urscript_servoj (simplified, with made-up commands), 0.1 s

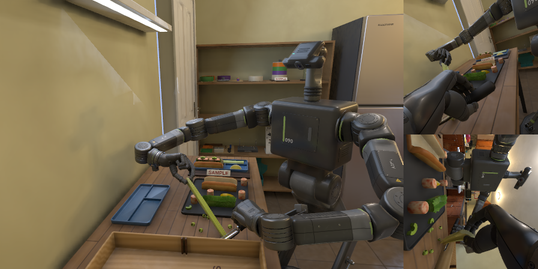R joints 76 40 -79 51 -25 108 24, 483 -194 997, 5 86 -51, -91 25 33, 8, tips 15 33 124, 23 55 125, 6 55 126, -10 43 56, -22 42 51. L joints 63 35 -71 76 137 -74 -70, 419 58 923, -39 -43 -81, 7 87 -49, 19, tips 15 -30 123, 21 -65 126, 4 -64 125, -11 -63 122, -24 -50 105. Torso joints 308. Base. Camera 967 535 1404, -58 -77 -26, -79 61 -2
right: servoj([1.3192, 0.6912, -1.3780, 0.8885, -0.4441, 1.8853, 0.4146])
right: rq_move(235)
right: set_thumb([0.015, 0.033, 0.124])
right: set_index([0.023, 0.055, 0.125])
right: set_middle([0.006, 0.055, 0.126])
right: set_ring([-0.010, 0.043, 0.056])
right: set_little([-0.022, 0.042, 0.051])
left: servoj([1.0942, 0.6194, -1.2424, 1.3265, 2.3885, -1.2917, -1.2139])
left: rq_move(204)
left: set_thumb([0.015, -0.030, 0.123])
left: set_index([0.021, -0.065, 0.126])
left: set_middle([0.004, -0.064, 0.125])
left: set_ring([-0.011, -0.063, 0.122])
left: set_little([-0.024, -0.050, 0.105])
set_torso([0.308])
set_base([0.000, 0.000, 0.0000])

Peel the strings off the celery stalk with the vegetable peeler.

right: servoj([1.3197, 0.6912, -1.3783, 0.8889, -0.4449, 1.8844, 0.4150])
right: rq_move(255)
right: set_thumb([0.014, 0.045, 0.120])
right: set_index([0.023, 0.052, 0.123])
right: set_middle([0.006, 0.050, 0.124])
right: set_ring([-0.011, 0.044, 0.055])
left: servoj([1.0762, 0.6438, -1.2312, 1.3084, 2.3898, -1.3269, -1.2455])
left: rq_move(242)
left: set_thumb([0.016, -0.057, 0.112])
left: set_index([0.020, -0.053, 0.122])
left: set_middle([0.004, -0.056, 0.122])
left: set_ring([-0.011, -0.058, 0.120])
left: set_little([-0.024, -0.051, 0.106])
set_base([0.000, 0.000, 0.0004])
